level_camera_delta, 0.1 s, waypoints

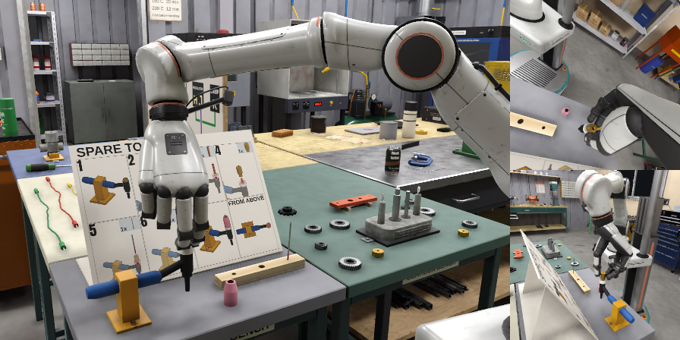R -119 316 776, -9 96 25, 28 27 -92, 21, tips 22 45 177, 34 88 178, 9 88 178, -14 57 93, -30 55 85. Base. Camera 459, 0 25 97, 100 -1 0

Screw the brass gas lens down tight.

R500500500500501499496t500504500i500497500m500497500r500500500l500500500 B500500500
